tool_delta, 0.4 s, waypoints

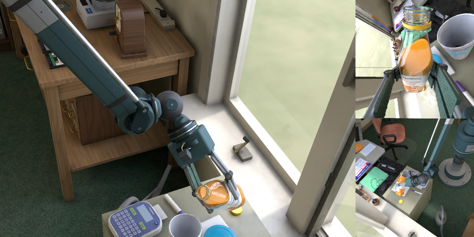R 190 1047 797, 54 66 -52, -79 61 -5, 70. Camera 1233, 4 68 73, 100 -6 0

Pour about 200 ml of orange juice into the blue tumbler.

R492504507508492513494
